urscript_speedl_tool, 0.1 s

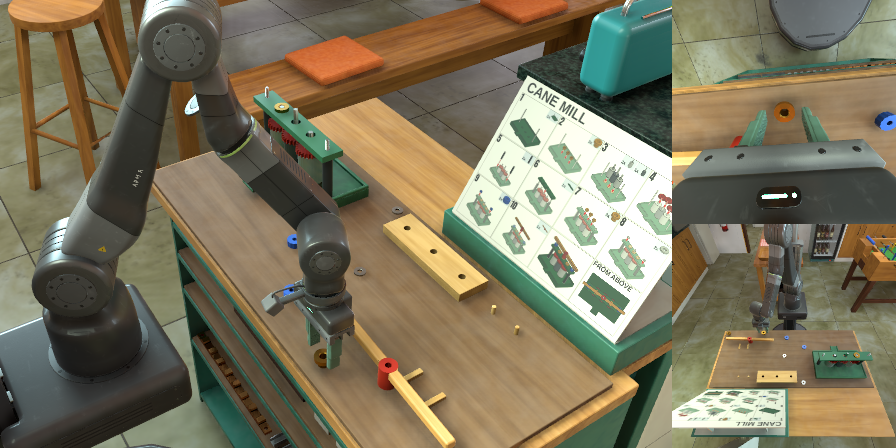R -14 969 864, 0 100 0, -54 0 84, 50. Base. Camera 1019, 0 63 78, 100 -1 0

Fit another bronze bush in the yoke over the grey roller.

speedl(in_tool([0.000, 0.001, 0.029, 0.00, 0.00, 0.00]), a=5)
rq_move(139)
set_base([0.000, 0.000, 0.00])
